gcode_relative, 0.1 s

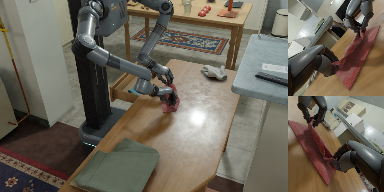R 545 -253 765, 35 15 -93, 61 72 34, 0, tips 19 43 121, 25 61 125, 6 59 126, -13 52 121. L 471 -79 772, 35 14 -93, -94 10 -34, 1, tips 15 -43 121, 25 -61 126, 6 -60 125, -13 -52 121. Base. Camera 883 -1440 1657, -32 76 -57, 93 38 -1

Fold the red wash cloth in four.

T1 G91 G1 X-0.4 Y0.6 Z-3.3 A0.0 B0.0 C0.0 S0.0
T2 G91 G1 X-0.1 Y-0.6 Z-4.1 A0.3 B-0.6 C-0.5 S0.0
